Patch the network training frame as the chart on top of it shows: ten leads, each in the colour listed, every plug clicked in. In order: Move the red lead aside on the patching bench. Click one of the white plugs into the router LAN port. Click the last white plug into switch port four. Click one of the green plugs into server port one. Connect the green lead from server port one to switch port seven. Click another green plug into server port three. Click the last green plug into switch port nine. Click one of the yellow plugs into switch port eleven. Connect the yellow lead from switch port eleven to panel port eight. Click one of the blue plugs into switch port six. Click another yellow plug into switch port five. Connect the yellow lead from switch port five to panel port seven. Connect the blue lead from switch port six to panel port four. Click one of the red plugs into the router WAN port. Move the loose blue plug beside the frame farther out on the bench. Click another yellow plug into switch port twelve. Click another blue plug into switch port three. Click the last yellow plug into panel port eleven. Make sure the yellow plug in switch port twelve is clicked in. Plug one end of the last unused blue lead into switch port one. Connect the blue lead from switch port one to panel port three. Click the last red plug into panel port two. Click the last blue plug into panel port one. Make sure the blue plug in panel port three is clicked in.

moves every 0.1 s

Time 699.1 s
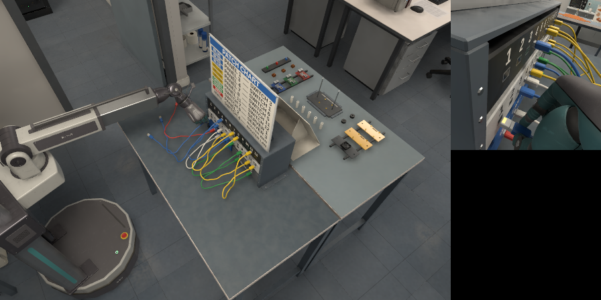C553 R475815536538590523557497418000t514537621i516562622m507533570r492528564l483531556e415772534

hold
Rt499508497
R501500501
hold
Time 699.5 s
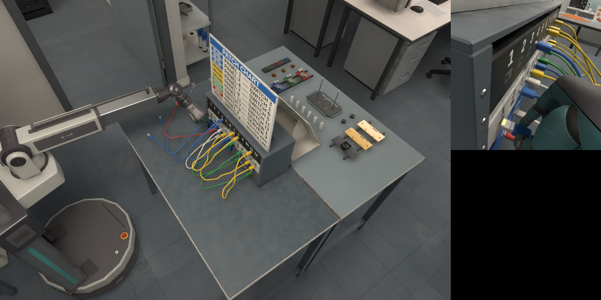C553 R475815537538590523557497418000t513538621i516562622m507533570r492528564l483531556e416772534

hold
R501500500
hold
R501500501
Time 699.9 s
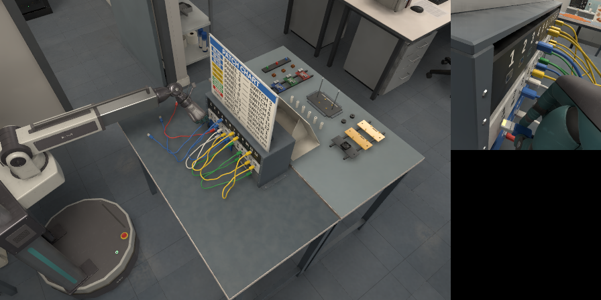C553 R475815537538590523557497418000t513538621i516562622m507533570r492528564l483531556e416772534

R501500501
R501500501
Rt502508497
R502500501
